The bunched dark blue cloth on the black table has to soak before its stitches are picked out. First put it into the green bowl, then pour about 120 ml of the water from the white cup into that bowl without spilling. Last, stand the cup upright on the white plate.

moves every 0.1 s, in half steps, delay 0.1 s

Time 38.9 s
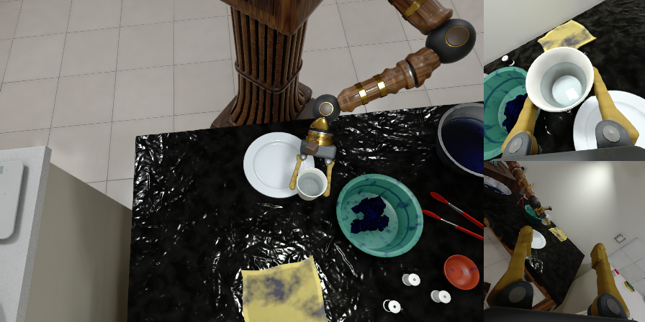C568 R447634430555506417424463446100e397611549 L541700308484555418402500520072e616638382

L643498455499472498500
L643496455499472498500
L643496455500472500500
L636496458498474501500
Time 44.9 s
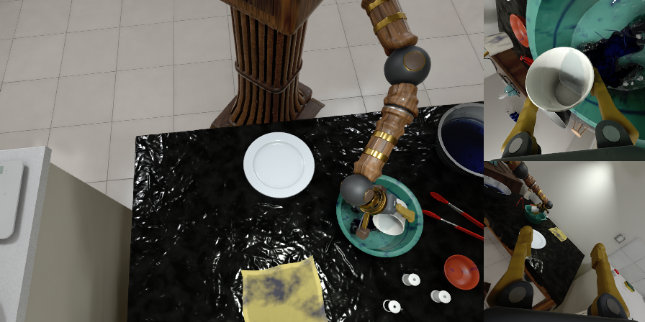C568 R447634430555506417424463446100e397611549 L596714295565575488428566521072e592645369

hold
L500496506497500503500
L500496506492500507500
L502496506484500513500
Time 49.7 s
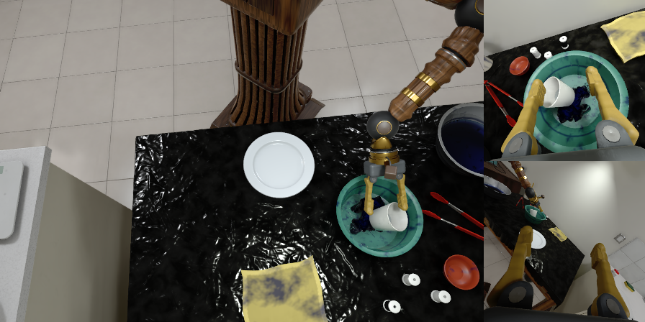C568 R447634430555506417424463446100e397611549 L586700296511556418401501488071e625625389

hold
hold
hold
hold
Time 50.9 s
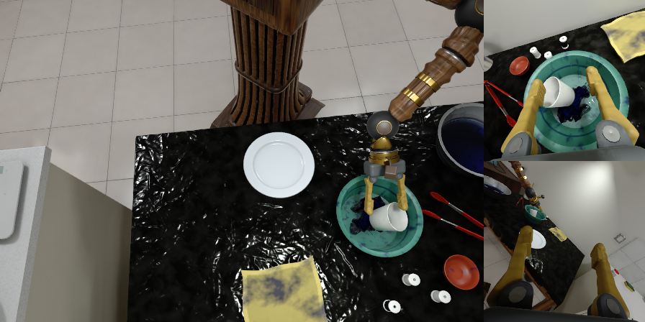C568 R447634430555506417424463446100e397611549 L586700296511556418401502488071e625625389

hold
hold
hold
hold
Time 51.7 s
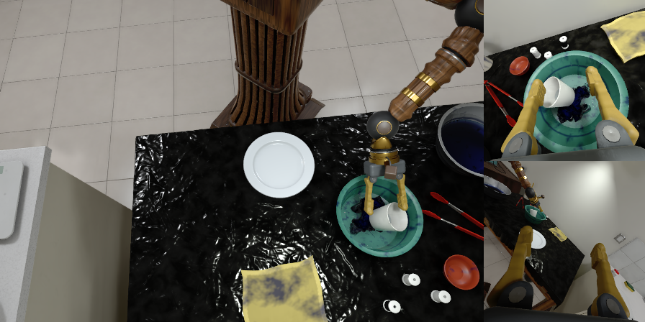C568 R447634430555506417424463446100e397611549 L586700296511556418401502488071e625625389

hold
hold
hold
hold
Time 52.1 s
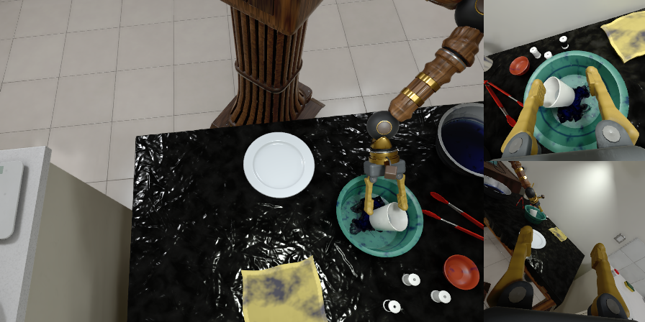C568 R447634430555506417424463446100e397611549 L586700296511556418401502488071e625625389

hold
hold
hold
hold
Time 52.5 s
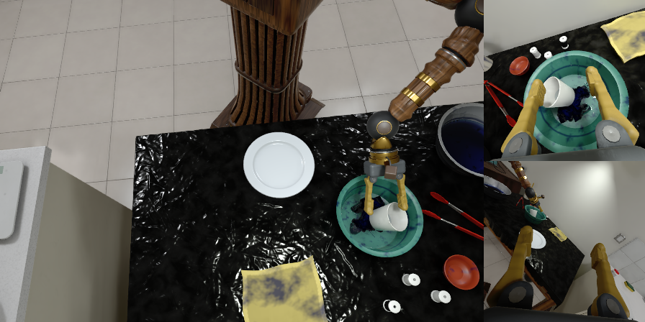C568 R447634430555506417424463446100e397611549 L586700296511556418401502488071e625625389

hold
hold
hold
hold
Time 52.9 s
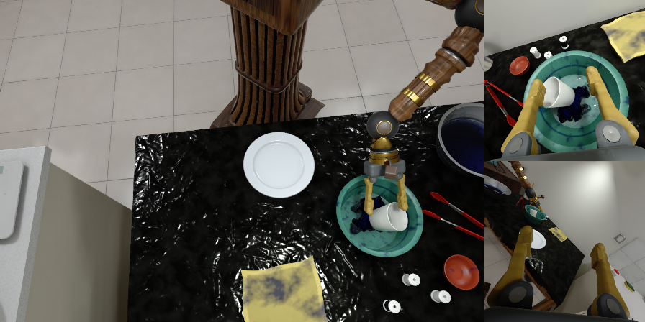C568 R447634430555506417424463446100e397611549 L586700296511556418401502488071e625625389

hold
hold
hold
hold
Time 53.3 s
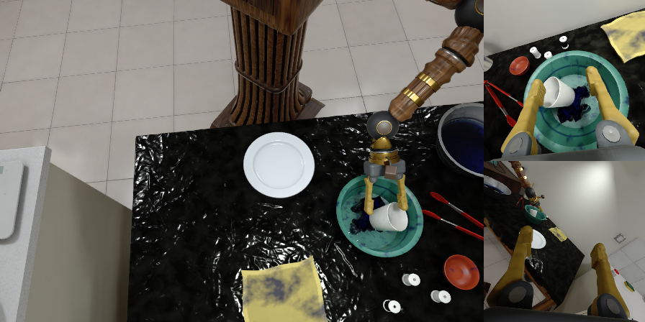C568 R447634430555506417424463446100e397611549 L586700296511556418401502488071e625625389

hold
hold
hold
hold
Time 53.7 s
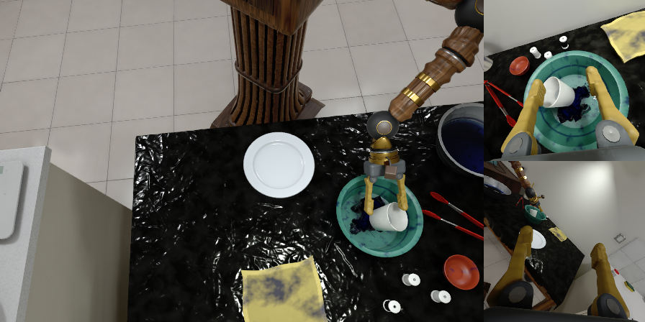C568 R447634430555506417424463446100e397611549 L586700296511556418401502488071e625625389

hold
hold
hold
hold
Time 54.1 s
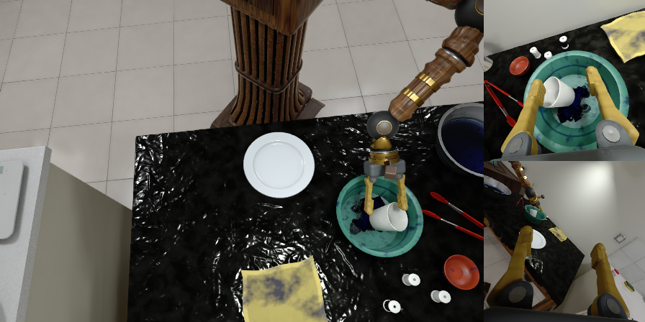C568 R447634430555506417424463446100e397611549 L586700296511556418401502488071e625625389

hold
hold
hold
hold
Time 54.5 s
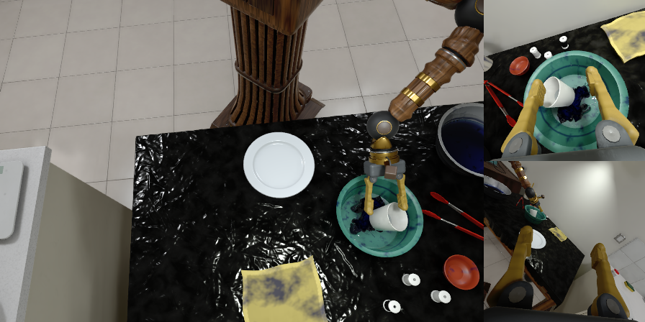C568 R447634430555506417424463446100e397611549 L586700296511556418401502488071e625625389

hold
hold
hold
hold
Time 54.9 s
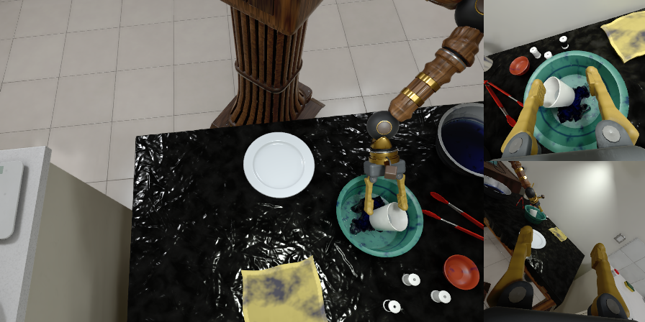C568 R447634430555506417424463446100e397611549 L586700296511556418401502488071e625625389

hold
hold
hold
hold
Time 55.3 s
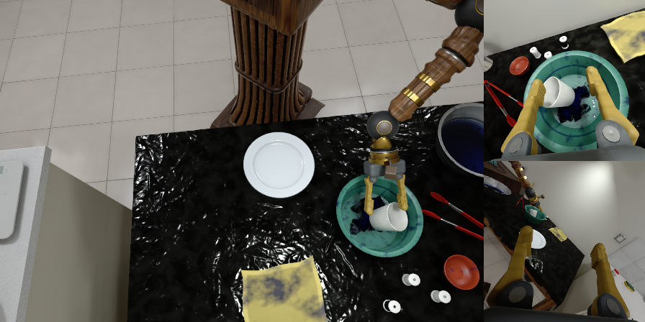C568 R447634430555506417424463446100e397611549 L586700296511556418401502488071e625625389

hold
L503500503501496502524
L506502504504492505500
L508502503506484509500
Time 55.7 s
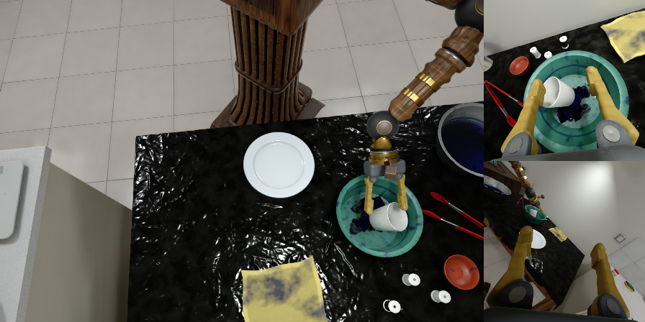C568 R447634430555506417424463446100e397611549 L586700296511557418401501488076e625625389

L510502505509476512500
L512504504512468515500
L512506504515462518500
L512506504516460519500
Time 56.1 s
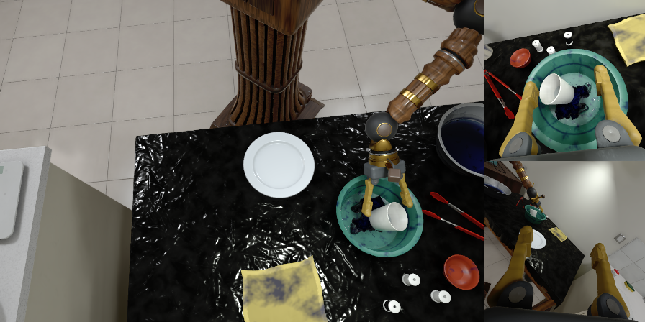C568 R447634430555506417424463446100e397611549 L587701296517561422403497476095e624626388

L515506505516458519500
L515506505516458519500
L515506505516458519500
L513504506516458519500
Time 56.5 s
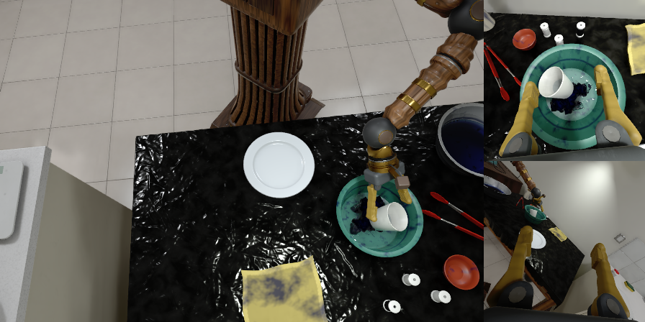C568 R447634430555506417424463446100e397611549 L589702296526570434412490454095e622628386

L513504506517458521500
L513504506517456521500
L513506506516456519500
L511506506516458519500
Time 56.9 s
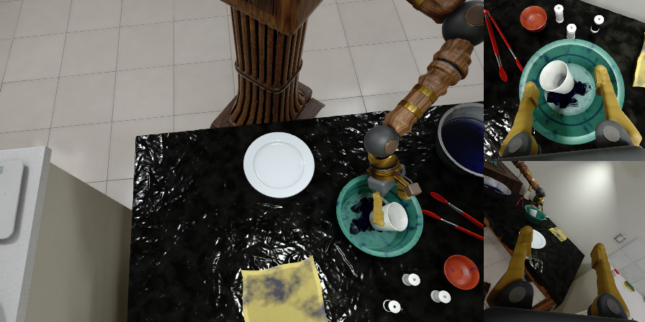C568 R447634430555506417424463446100e397611549 L591703296532579448427486433095e619630383

L510508505516458519500
L509510505516458519500
L507514506516458519500e444544466
L504516509516458519500e442546467
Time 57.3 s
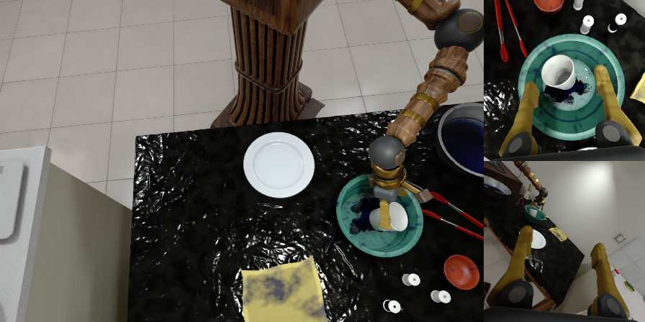C568 R447634430555506417424463446100e397611549 L593705297534587463446486417095e616632380

L502520510515458522500
L502520510514460520500
L501516508513464516500
L500512506510474513500
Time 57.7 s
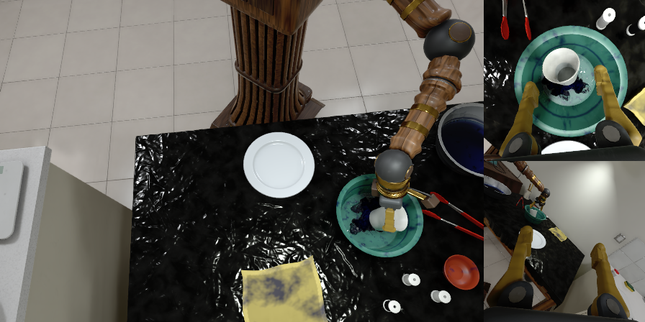C568 R447634430555506417424463446100e397611549 L593708297530593479469489406095e611636378

L500508506506480509500
hold
hold
L504500505501498502500
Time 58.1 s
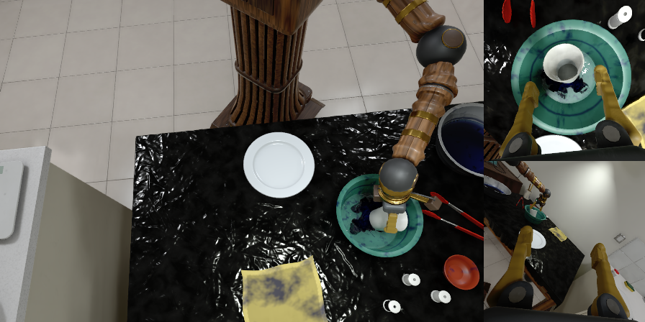C568 R447634430555506417424463446100e397611549 L593709298527596487482492402095e608638376

hold
hold
L501498504
hold
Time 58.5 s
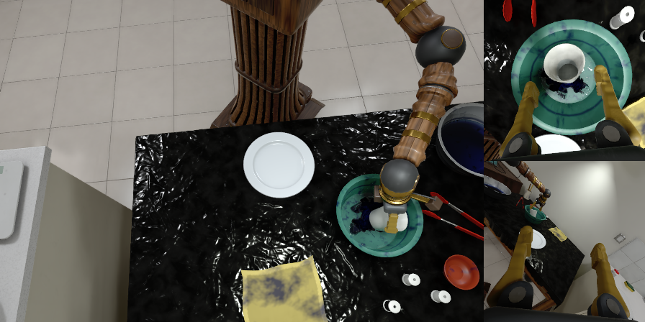C568 R447634430555506417424463446100e397611549 L593710298526596488483492402095e608638376

hold
hold
hold
L503504503
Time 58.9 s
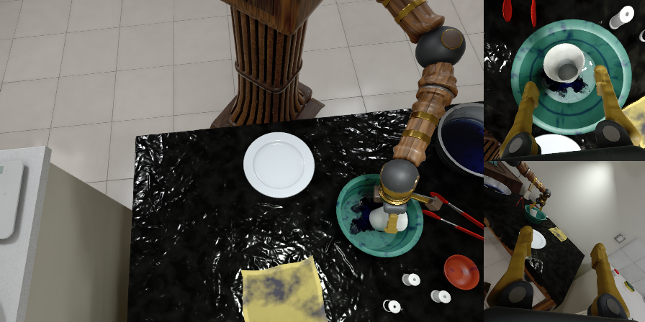C568 R447634430555506417424463446100e397611549 L593710298526596488483492402095e608638376

L505512502499500498500
L509526501
L510538498501502497500
L514548497
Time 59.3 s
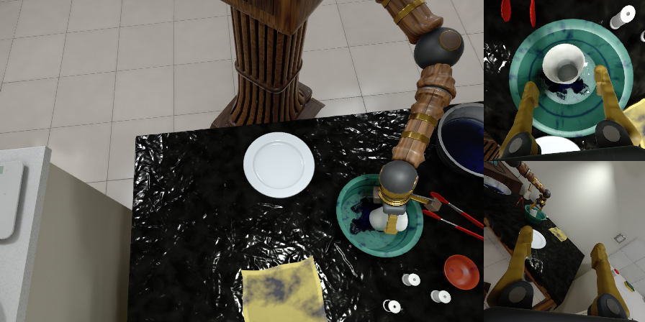C568 R447634430555506417424463446100e397611549 L593711297527596488483492402095e607639375

L514554497
L514552499501500497500
L513548499
L513538501
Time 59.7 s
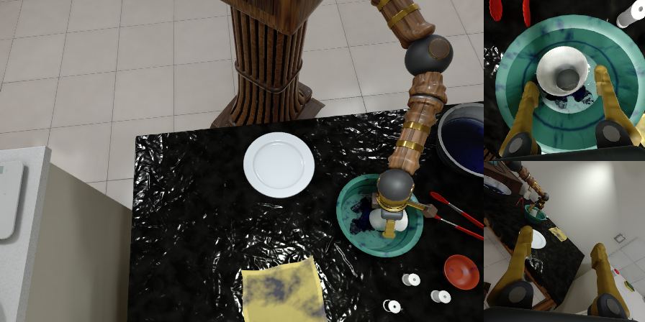C568 R447634430555506417424463446100e397611549 L595720296528595489482494402095e603643374

L510532503500500500500
L510522505
L507514506
L505506507
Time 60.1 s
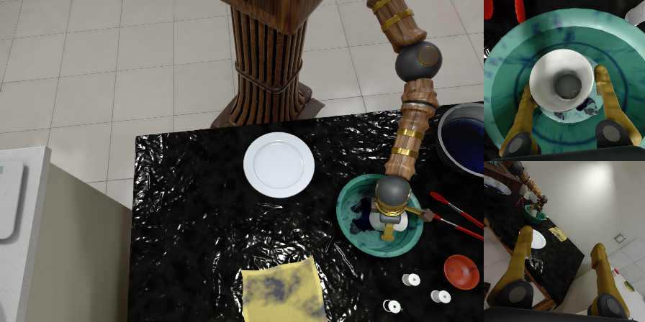C568 R447634430555506417424463446100e397611549 L596726295528595490482495402095e599646373

hold
hold
L500498506500500500474
hold
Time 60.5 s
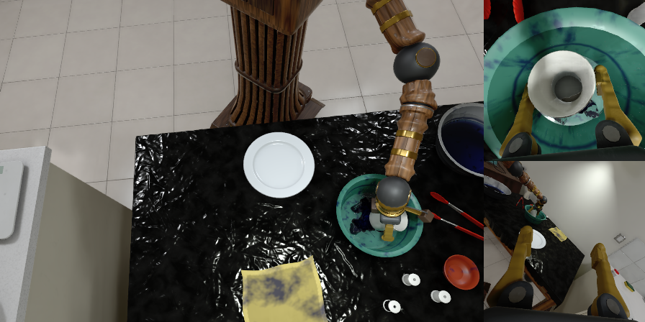C568 R447634430555506417424463446100e397611549 L597727295528595490482495402095e599647373

hold
hold
hold
hold
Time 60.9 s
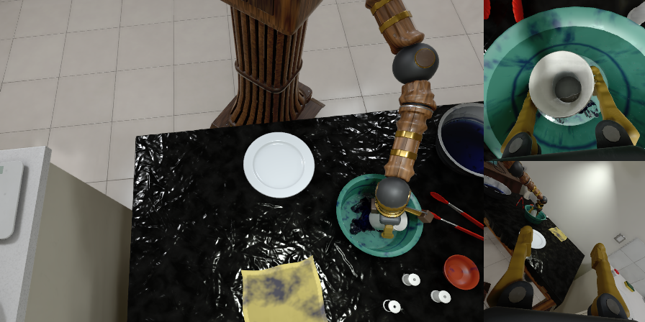C568 R447634430555506417424463446100e397611549 L597727295528595490482495402074e598647373

hold
hold
L501490508497502499500
L501482508496506495500
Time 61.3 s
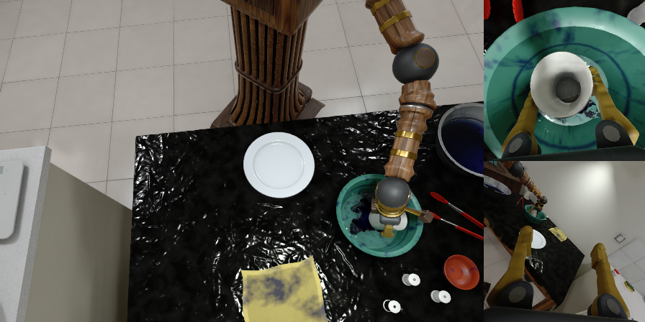C568 R447634430555506417424463446100e397611549 L597727295528595490482495402071e598647373

L500468506496510489500
L498454505494514485500
L493440505492518480500
L488432507490524474500
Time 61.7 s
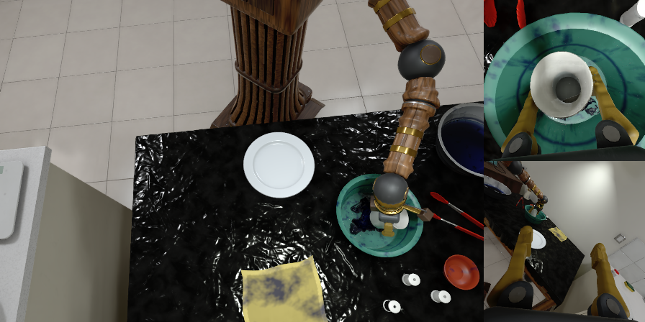C568 R447634430555506417424463446100e397611549 L596723295532594487477494403071e601645374

L484428508490528469500
L480428508489530468500
L474430510489530466500e486500491
L472432511489530466500e484506491
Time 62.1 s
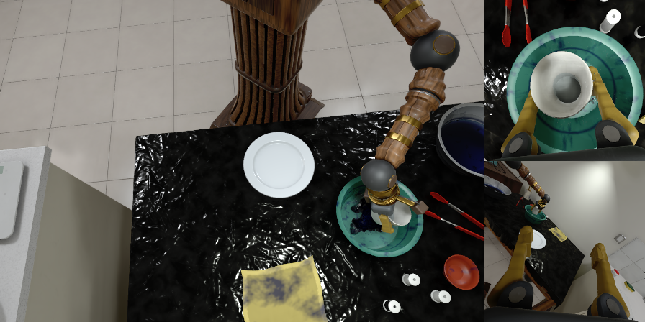C568 R447634430555506417424463446100e397611549 L594714295542588478464494407071e606639375

L474438510489528468500
L476444509491526471500
L481456507493520477500
L488468507493514483500
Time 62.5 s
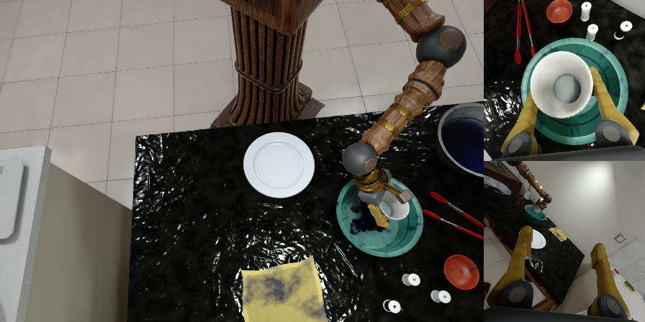C568 R447634430555506417424463446100e397611549 L589702297554576463447497416071e608638376

L494482507496508491500
hold
hold
hold
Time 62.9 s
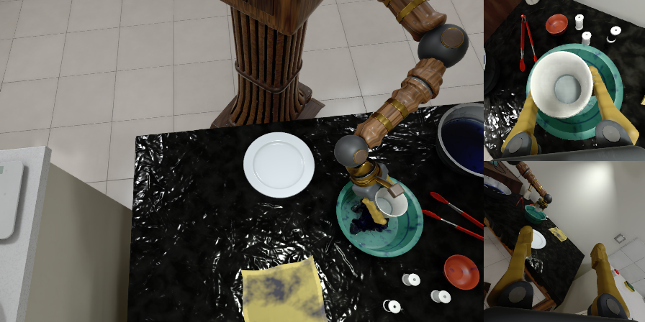C568 R447634430555506417424463446100e397611549 L587698297557571458441499419071e609637376

hold
hold
hold
hold
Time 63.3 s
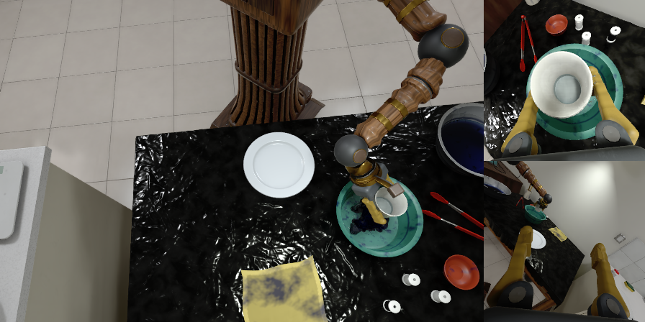C568 R447634430555506417424463446100e397611549 L587698297557571458441499419071e609637376

hold
hold
hold
hold
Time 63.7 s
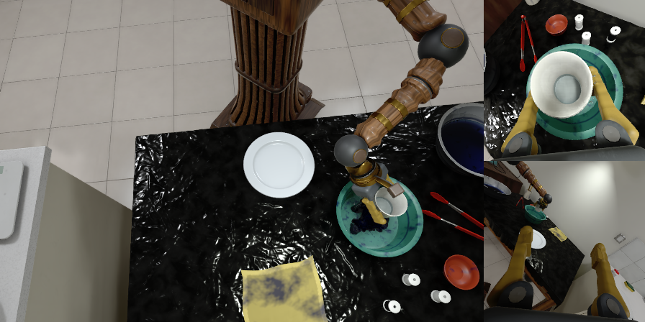C568 R447634430555506417424463446100e397611549 L587698297557571458441499419071e609637376

hold
hold
hold
hold
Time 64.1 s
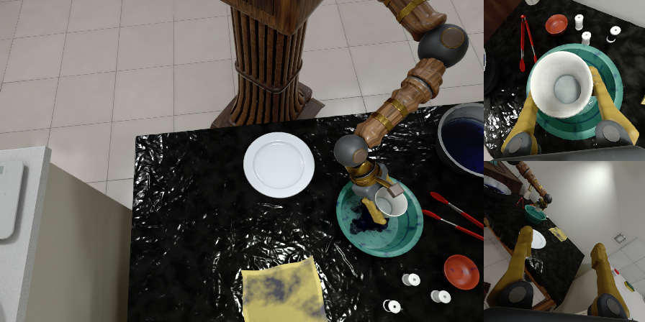C568 R447634430555506417424463446100e397611549 L587698297557571458441499419071e609637376

hold
hold
hold
hold
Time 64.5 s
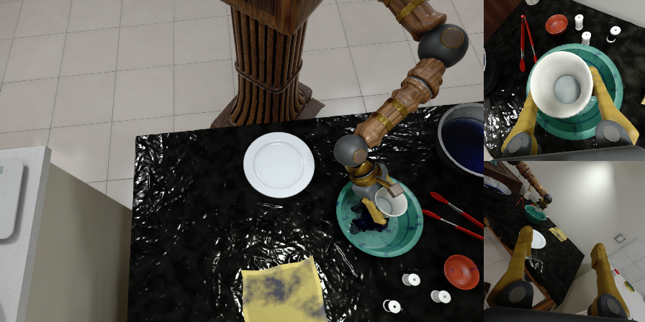C568 R447634430555506417424463446100e397611549 L587698297557571458441499419071e609637376

hold
hold
hold
hold
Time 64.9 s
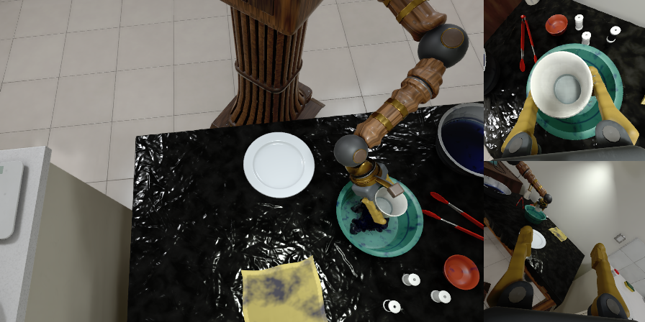C568 R447634430555506417424463446100e397611549 L587698297557571458441499419071e609637376

hold
hold
hold
hold
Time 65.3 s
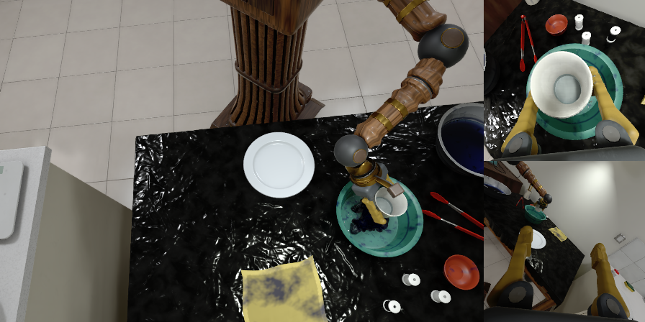C568 R447634430555506417424463446100e397611549 L587698297557571458441499419071e609637376

hold
hold
hold
hold
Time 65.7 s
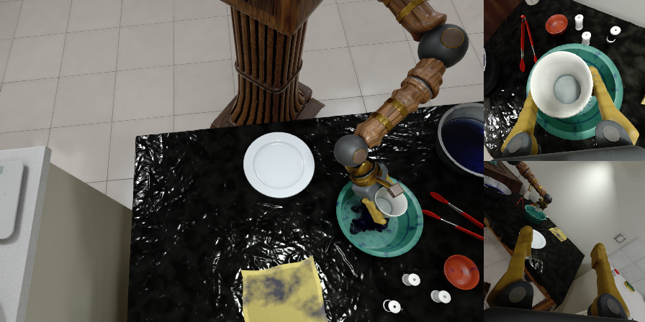C568 R447634430555506417424463446100e397611549 L587698297557571458441499419071e609637376

hold
hold
hold
hold
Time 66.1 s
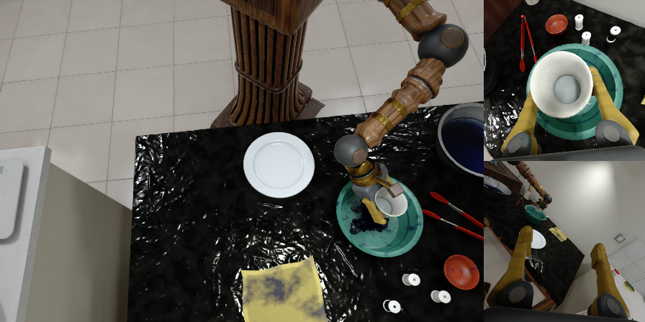C568 R447634430555506417424463446100e397611549 L587698297557571458441499419071e609637376

hold
hold
L496498506500504500500
L487498511500508500500
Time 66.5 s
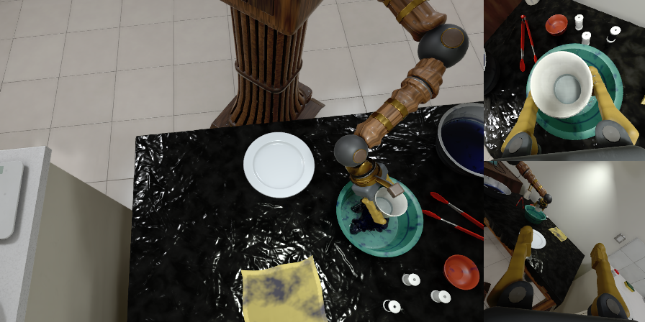C568 R447634430555506417424463446100e397611549 L587698297557571458441499419071e609637376

L476498520500514500500
L462498528500518500500
L446498538500526500500
L434500545500532500500
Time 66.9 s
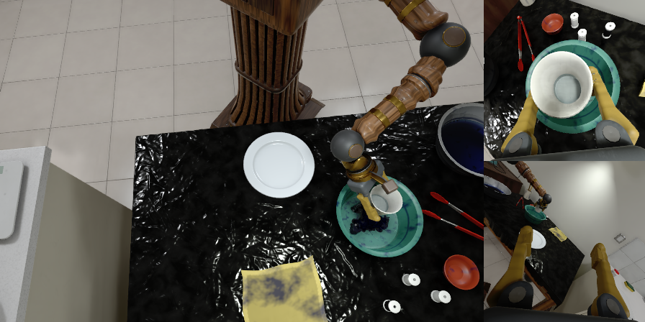C568 R447634430555506417424463446100e397611549 L583698299554571454436499423071e610636376

L421500555500540500500
L410500561500544500500
L403502566500548500500
L400502567500548500500
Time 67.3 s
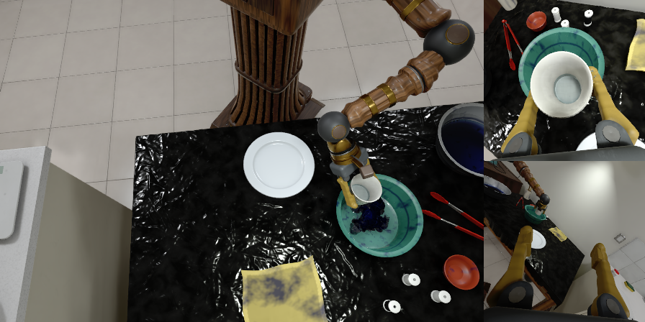C568 R447634430555506417424463446100e397611549 L571698307544571444422500438071e611635377

L400510567500548500500e471530488
L400518567500548500500e467540487
L400530567502548499500e462544485
L398538570500548500500
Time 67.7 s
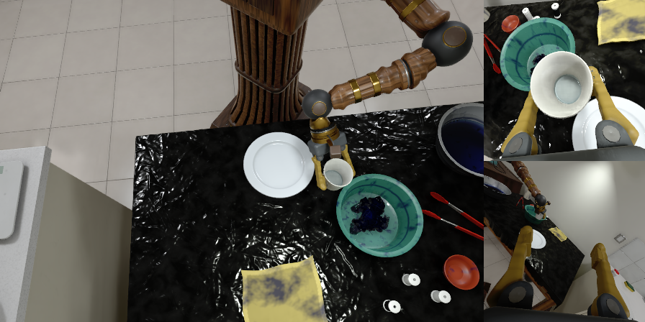C568 R447634430555506417424463446100e397611549 L557699316530570435409500458071e611637377

L398548570500550500500
L400556569500550500500
L405558565500546500500
L415556561502542499500
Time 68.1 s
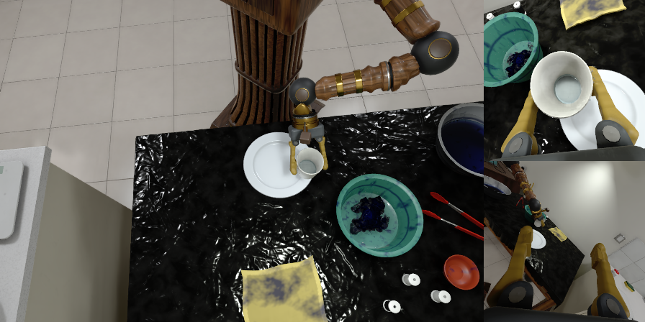C568 R447634430555506417424463446100e397611549 L538707328509570429401500487071e606643376

L426548553500536500500
L440540545500530500500
L456530535501522502500
L469522525501516502500
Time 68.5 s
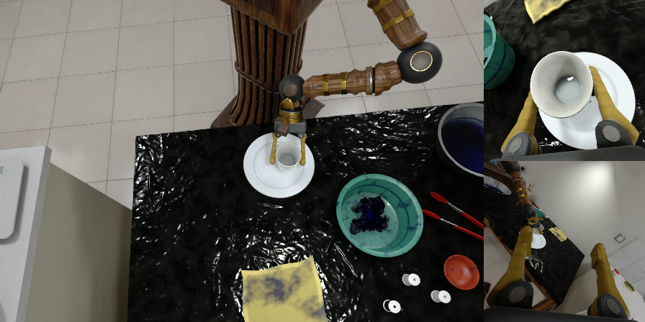C568 R447634430555506417424463446100e397611549 L525715336494570429400501509071e601649375

L482512515
L493506509500506500500
hold
hold
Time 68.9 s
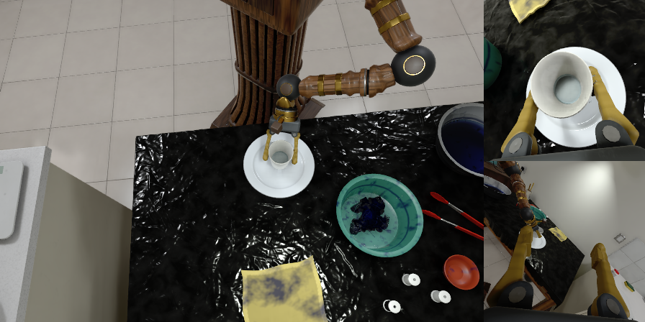C568 R447634430555506417424463446100e397611549 L521718339489571430401500516071e599651375

hold
hold
hold
hold
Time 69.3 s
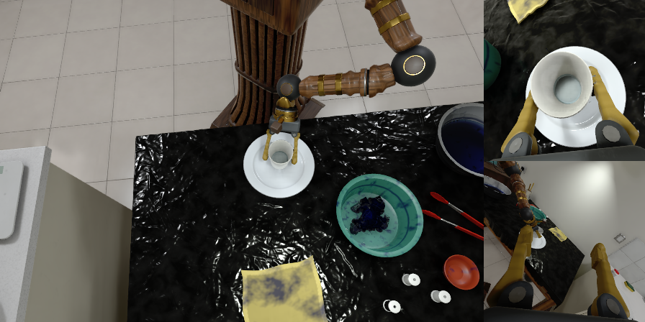C568 R447634430555506417424463446100e397611549 L521718339489571430401500516071e599651375

hold
hold
hold
hold
